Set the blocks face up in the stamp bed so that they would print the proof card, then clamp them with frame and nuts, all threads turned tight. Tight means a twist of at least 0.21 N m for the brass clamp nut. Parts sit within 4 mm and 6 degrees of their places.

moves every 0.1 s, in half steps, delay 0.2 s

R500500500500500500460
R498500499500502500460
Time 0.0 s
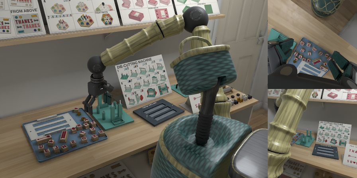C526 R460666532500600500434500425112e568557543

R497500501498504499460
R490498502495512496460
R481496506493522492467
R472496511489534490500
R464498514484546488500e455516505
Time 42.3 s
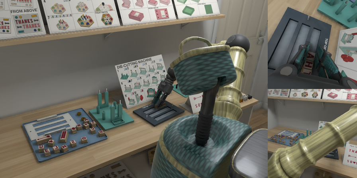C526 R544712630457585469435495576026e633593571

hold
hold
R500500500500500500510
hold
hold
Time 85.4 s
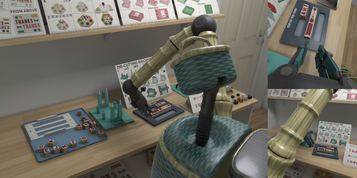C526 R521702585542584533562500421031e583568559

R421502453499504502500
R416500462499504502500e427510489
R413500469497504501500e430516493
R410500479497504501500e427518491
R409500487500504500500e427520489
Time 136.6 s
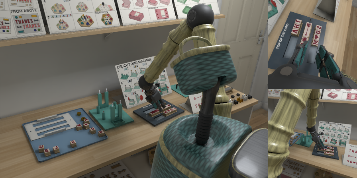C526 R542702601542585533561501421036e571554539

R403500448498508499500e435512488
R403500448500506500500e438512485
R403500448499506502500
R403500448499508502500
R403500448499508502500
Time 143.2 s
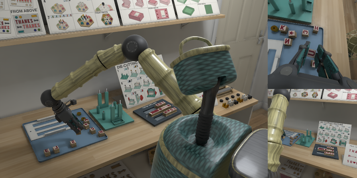C526 R433701542548585521539501408026e503586528

R599498553498492499500e573462538
R599498553501492498500e574466536
R599500553501494498500e575470534
R599500553500494500500e576472530
R600498551500492500500e579472530
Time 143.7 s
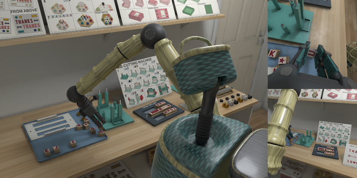C526 R460701557547585524545500411026e523575539

R598496550501492498500e578476527
R599498553501494498500e579478525
R597500552500494500500e580482523
R598498550500492500500e583482522
R600498551501492498500e583486521
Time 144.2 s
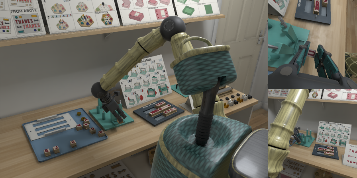C526 R488701571545585527551500414026e545568548

R599498553501494498500e584488519
R599500553501494498500e586490515
R599498553501492498500e590492512
R597498552501492498500e589494510
R597498552500494500500e590496508
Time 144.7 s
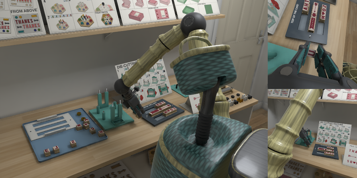C526 R516701585543585530557500418026e570565554

R597498552501494498500e589498505
R595498551501492498500e588502503
R586500546503494499500e578502500
R569504536503496499500e558504499
R548508525501496498500
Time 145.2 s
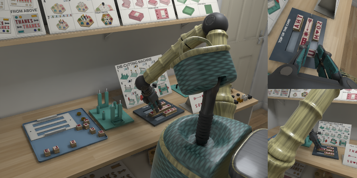C526 R542701599541585533563500422026e595565556

R526508515
R508508506
R502506501
R500504500
hold
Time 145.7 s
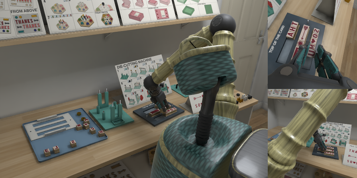C526 R551704604541585534565500424026e604566556

hold
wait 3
R498506499506500505500
R497512496511500510500
R499520493513500511500
R501524494513500511500e506506505
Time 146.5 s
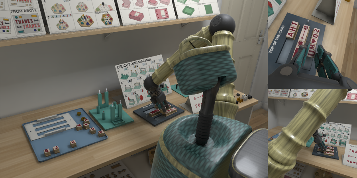C526 R551705605539585536564502424026e604566556

R502524496511500510500e507508508
R504520497507500508500
R505512498
R506504496499500497500
R503504499491498491500
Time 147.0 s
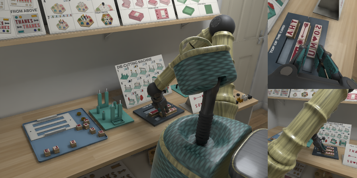C526 R552711604532584544564516424026e604567558

R496508505484500488500
R495510506485500486500
R496508505487500489500
R496502503494500495500
hold
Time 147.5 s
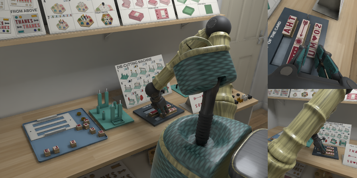C526 R552713604538585537565504424026e600569560

hold
R500500500500500500500
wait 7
R500500500500500500510
hold
hold
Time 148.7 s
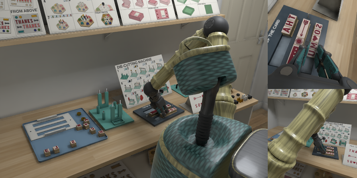C526 R552713605541585535565500424026e598569561

hold
hold
hold
R498490499
R498478499
R497460496
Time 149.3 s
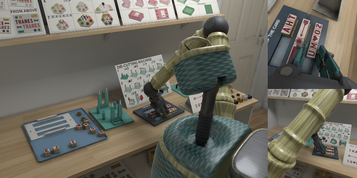C526 R552713605541585534565500424036e598569561

R490448493e521478475
R471456486e502484483
R451476481500502500500e470490492
R429490472e441494498
R416498463500502500500e427498500
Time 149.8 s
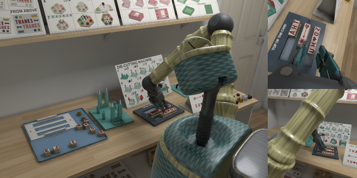C526 R547702603540585535564501424036e601565556

R408500460500504500500e418502500
R408500460e419504498
R407500462500502500500e419504496
R404500460e419506494
R405500458499502502500e420510490
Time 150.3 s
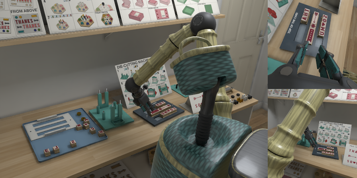C526 R524702593542584534562500422036e581564555

R407500459499504502500e423510489
R406500461e422512487
R406500461500502500500e423514485
R404500460500504500500e425518486
R406500461
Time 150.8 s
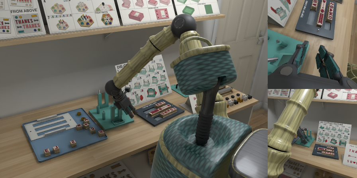C526 R497702582542585533561500420036e558566552

R407500459499502502500
R407500459499502502500
R406500461500502500500e432524480
R406502461500502500500e433530483
R411502463499502502500
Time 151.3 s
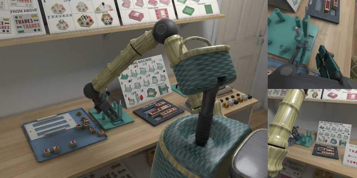C526 R471702571543585531558500419036e537571546

R417502464499502502500
R434506470500502500500
R454510480
R476514490
R490510497
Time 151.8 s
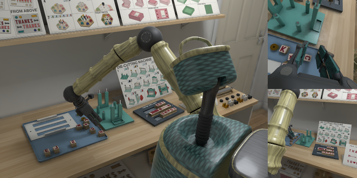C526 R450703561544584530557500418036e520579540

R498508499
Re503504508
R501502498
hold
hold
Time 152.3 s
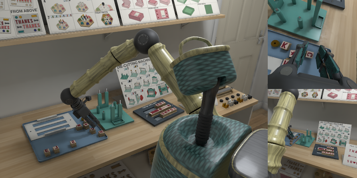C526 R447705561544585530557500418036e516581539

hold
R500508500
R500520500
R500528500
R500530500
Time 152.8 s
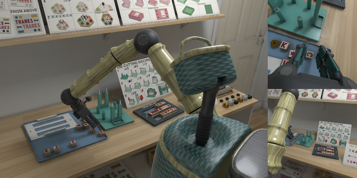C526 R448707560544585530557500418036e516582540

R500526500
R500520500
R500510500
R501504498
hold
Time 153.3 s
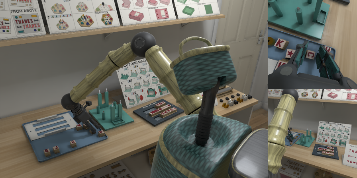C526 R447713561544585530557500418036e513585540

R500500500500500500464
hold
hold
hold
hold
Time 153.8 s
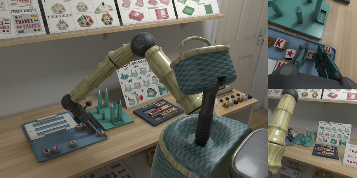C526 R448714561544585530557500418026e513586540

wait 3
R500492500
R500484500
R501468498
R501456498e521478499
R504452500e524478501
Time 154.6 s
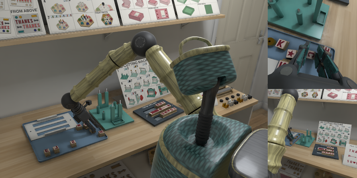C526 R448711561544585530557500418026e513585540

R511458505e527476500
R530472512500498500500e533476505
R550486520e542476514
R573494529e555474520
R589498537500498500500e568470524
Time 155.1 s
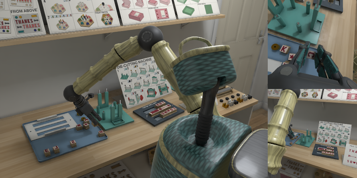C526 R452701563543585531558500418026e521578540

R599498539e575470525
R602498538500498500500e577472524
R601498540e577476524
R601498540501498498500e578480522
R601500540501496498500e579482521
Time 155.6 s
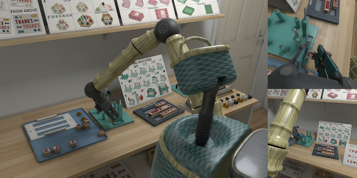C526 R478701573542585532559501419026e539571546

R601500540e580484519
R599498539498498499500e583484516
R599498539500498500500e582486513
R599498539501498498500e583488512
R599498539501496498500e584492510
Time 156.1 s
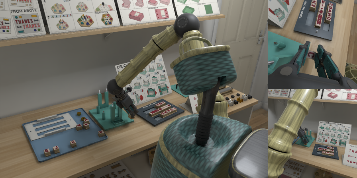C526 R505701584541585532561500421026e562566552

R599500539e588494507
R599498539501498498500e587496504
R595498537501498498500e582496500
R590500535501498498500e576498499
R570504530501498498500
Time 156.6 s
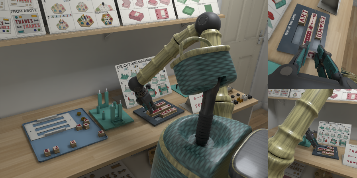C526 R533701595541585533563500423026e586564555

R546508520
R523510511
R510508503
R504506500
hold
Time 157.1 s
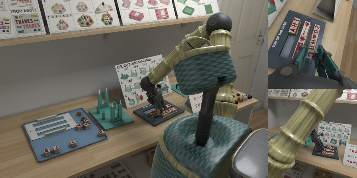C526 R547703601541585534564500423026e600564555

hold
R498500499
hold
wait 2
R500506500506500505500
R498514499511500510500
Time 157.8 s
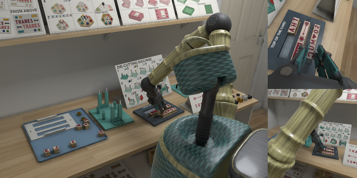C526 R547704601541585534564500423026e599565556

R500520496512500512500e505504503
R503524495512500512500e506506505
R504524497511500510500e499506506
R502520496508498506500e495506506
R504512495e498504504
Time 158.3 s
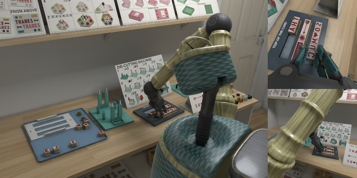C526 R548709600534584542563513424026e600565556

R507506495498500499500e501502503
R502504501490500493500e494508508
R496508505485500486500
R495510506485500486500
R496506505487500489500
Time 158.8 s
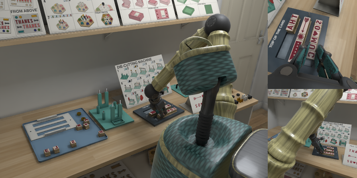C526 R548712600535585541564510424026e599566557

R498502504
hold
R500502500500500500500
hold
R500500500
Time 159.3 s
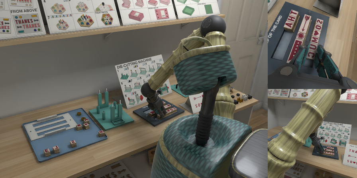C526 R548713601540585534564500423026e595568560

hold
hold
hold
R498500499500500500510
hold
R500500500
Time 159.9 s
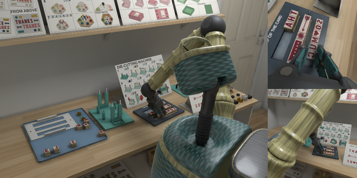C526 R548713601540585534564500423026e595568560

hold
hold
hold
R498490499
R498480499
R497460496500498500500
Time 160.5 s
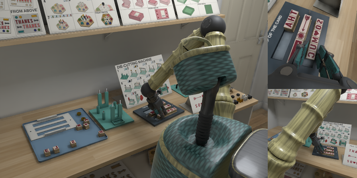C526 R548713601540585534564500423036e595568560

R490446493500496500500e522476473
R472456484501490498500e508482479
R455476478501480498500
R435492468500472500500
R420498459500466500500e456492494
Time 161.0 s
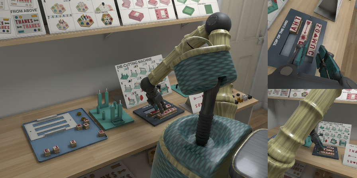C526 R545703600539585536567500426036e598564555

R412498453500462500500e451494496
R409500454500462500500e452494494
R412502453499462502500e453496492
R412500453499462502500e453498491
R411500454499460502500e453498491
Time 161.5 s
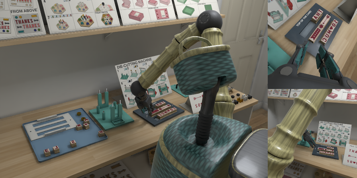C526 R523702589526584547587500451036e585561552

R409500454500460500500e453500492
R408500451500460500500e453502492
R408500451499460502500e455502492
R410500452499462502500e457504492
R410500452499460502500e457506492
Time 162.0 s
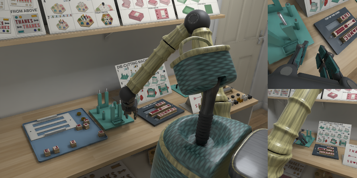C526 R499702576508584553599499485036e571561549

R410500452499460502500e459506493
R410498452499460502500e458508495
R412500453499462502500e458510495
R419502456499466502500e462512495
R437508465499472502500e468512498
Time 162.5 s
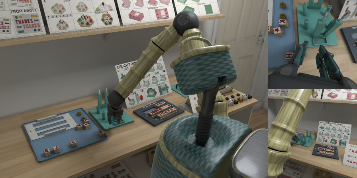C526 R474702563489585552598500522036e558562547

R454510475499480502500e475512501
R475512488499488502500
R488512497
R496506498
hold
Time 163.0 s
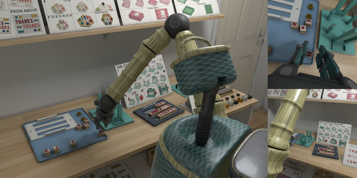C526 R459704555477585548590500543036e550565546

R501500498
hold
hold
R500500500
hold
hold
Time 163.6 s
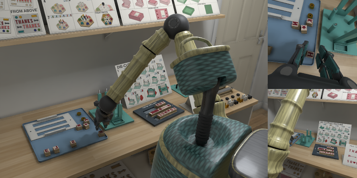C526 R459705554476585548590500543036e549566546

R499510502
R501520503500498500500
R501528503
R502530501
R500524500
R500518500e488514510
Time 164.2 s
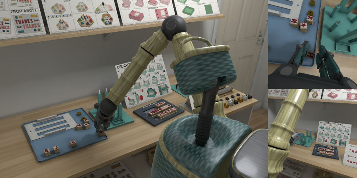C526 R459710555476585548590500544036e547567547

R500510500e496510509
hold
hold
R499498497500500500464
hold
